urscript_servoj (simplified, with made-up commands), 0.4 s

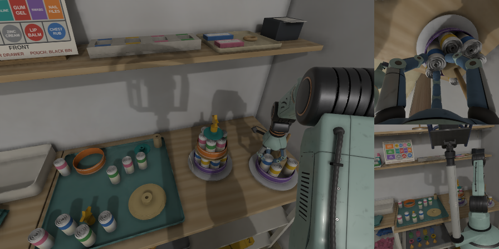R joints 39 33 94 0 44 57, 403 -361 121, 0 -9 -100, -10 -99 9, 39, tips 0 -28 146, 24 14 146, -24 14 147. Torso joints 287. Base. Camera 52 178 730, 72 -29 -63, -37 -93 0
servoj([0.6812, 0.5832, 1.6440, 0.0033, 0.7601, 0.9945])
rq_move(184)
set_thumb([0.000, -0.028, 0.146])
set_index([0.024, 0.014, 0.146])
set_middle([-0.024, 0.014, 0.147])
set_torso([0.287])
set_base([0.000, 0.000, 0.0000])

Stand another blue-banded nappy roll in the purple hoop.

rq_move(151)
set_thumb([0.000, -0.037, 0.146])
set_index([0.032, 0.019, 0.147])
set_middle([-0.032, 0.018, 0.147])
